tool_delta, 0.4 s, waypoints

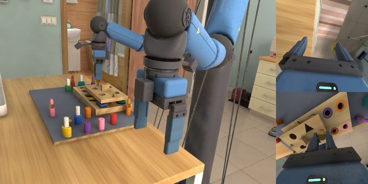R -162 283 1015, 0 100 0, -26 0 96, 27. L 49 224 407, 0 100 0, 53 0 -85, 94. Base. Camera 409, 2 32 95, 100 -7 0

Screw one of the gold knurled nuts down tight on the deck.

R500500508500500500495 L500500499500500500500
